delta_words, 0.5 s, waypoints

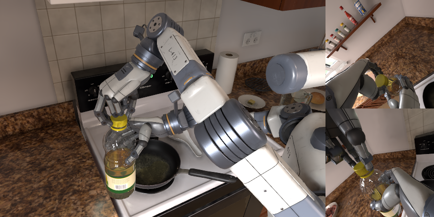R -96 451 482, -60 48 -64, -73 0 69, 65, tips 15 5 125, 20 83 125, 3 87 125, -13 90 121, -27 85 110. L -91 348 487, 0 100 -1, 90 1 44, 30, tips 16 -25 124, 24 -70 125, 6 -72 125, -10 -43 56, -22 -42 51. Camera 1664, 2 55 84, 100 -4 0

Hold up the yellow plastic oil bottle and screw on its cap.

R right 2 up 1 near 1 ccw 22 close 15t503538493i500478497m500488498r501494500l500500500 L right 3 down 1 near 1 cw 50 close 15t502467487i498517495m500517494r500500500l500500500
